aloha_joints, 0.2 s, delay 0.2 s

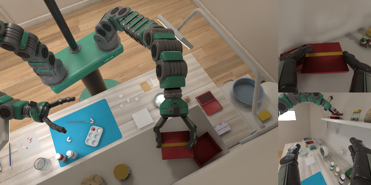R joints 41 3 23 34 50 18 -48, 532 -243 1171, 68 73 -7, 74 -66 13, 126, tips 0 -75 146, 12 74 147, -12 74 147. L joints 28 20 -18 -3 39 22 68, 918 8 1288, 73 -51 -45, -61 -79 -9, 86, tips 0 56 146, 12 -39 147, -12 -56 146. Camera 972 -145 1938, -38 24 -89, 61 79 -5
[0.489, 0.355, -0.311, -0.061, 0.676, 0.379, 1.188, 0.69, 0.000, 0.056, 0.146, 0.012, -0.039, 0.147, -0.012, -0.056, 0.146, 0.722, 0.049, 0.410, 0.589, 0.878, 0.322, -0.846, 1.00, 0.000, -0.075, 0.146, 0.012, 0.074, 0.147, -0.012, 0.074, 0.147]

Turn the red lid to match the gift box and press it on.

[0.264, 0.306, -0.219, 0.033, 0.389, 0.310, 1.366, 0.57, 0.000, 0.042, 0.146, 0.012, -0.040, 0.147, -0.012, -0.037, 0.146, 0.722, 0.049, 0.410, 0.589, 0.878, 0.322, -0.847, 1.00, 0.000, -0.075, 0.146, 0.012, 0.074, 0.147, -0.012, 0.074, 0.147]
